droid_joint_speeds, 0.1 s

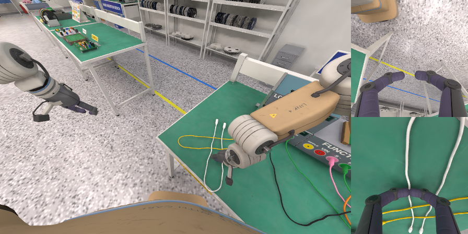R joints 98 10 -124 128 -69 -25 130, 303 -179 852, 24 -6 -97, 26 97 0, 0, tips 0 -7 130, 0 6 131. L joints 142 62 -129 128 -73 9 56, 368 373 1042, 29 -3 -96, 10 99 0, 19, tips 0 18 130, 0 -17 130. Torso joints 518. Base. Camera 97 9 1383, 64 6 -77, 10 -99 0

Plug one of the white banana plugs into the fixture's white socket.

[0.45, -0.02, 0.27, 0.41, -0.11, 0.48, 0.37, 1.00, 0.000, -0.024, 0.028, 0.000, 0.024, 0.038, 0.00, 0.00, 0.00, 0.00, 0.00, 0.00, 0.00, 0.85, 0.000, 0.000, 0.000, 0.000, 0.000, 0.000, 0.000, 0.000, 0.000, 0.00]
